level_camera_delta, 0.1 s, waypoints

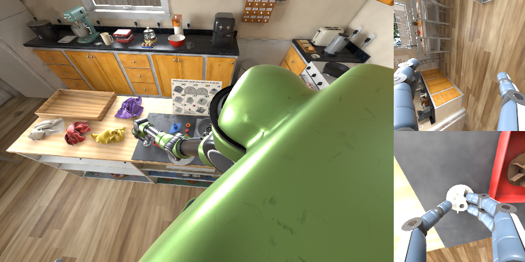R -394 879 504, 8 100 -2, 97 -8 -24, 24, tips 0 -21 145, 12 20 146, -12 20 147. L -543 656 -179, -82 57 9, 57 82 -6, 126, tips 0 75 145, 12 -74 147, -12 -74 147. Base. Head -54 56. Camera 922, 0 83 56, 100 0 0

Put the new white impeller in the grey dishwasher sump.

R499499500500499500490t500506500i500495500m500494500 L500500499 B500500500 E505500
